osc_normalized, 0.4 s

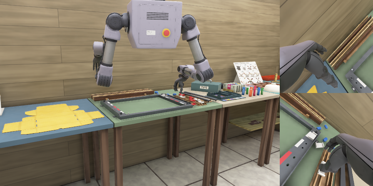R 434 -363 79, 1 0 -100, 97 25 1, 53, tips 15 13 124, 24 81 125, 5 81 125, -11 40 66, -27 38 59. L 430 300 256, 0 0 -100, -100 0 0, 96, tips 15 12 123, 26 -105 124, 5 -106 125, -16 -106 122, -40 -102 103. Base. Camera -1239 349 462, 95 -21 -22, -21 -98 0

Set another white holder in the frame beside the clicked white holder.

[-0.052, -0.168, -0.057, 0.008, -0.032, 0.002, -0.11, 0.000, 0.000, 0.000, -0.003, -0.006, 0.000, 0.000, 0.000, 0.000, 0.000, 0.000, 0.000, 0.000, 0.000, 0.000, 0.000, 0.000, 0.000, 0.000, 0.000, 0.000, -1.00, 0.000, 0.000, 0.000, 0.000, 0.000, 0.000, 0.000, 0.000, 0.000, 0.000, 0.000, 0.000, 0.000, 0.000, 0.000, 0.000, 0.000, 0.000]
